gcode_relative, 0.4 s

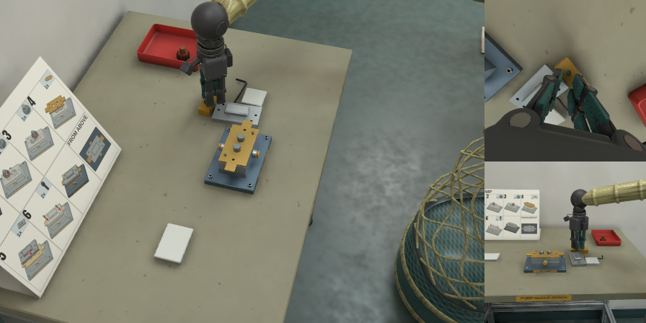R 908 -112 50, 0 -1 -100, 25 -97 1, 21. Camera 931 1039 1132, -6 -65 -76, -100 8 0

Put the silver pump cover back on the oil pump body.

G91 G1 X0.3 Y0.2 Z-1.2 A-0.1 B-0.4 C0.0 S0.0
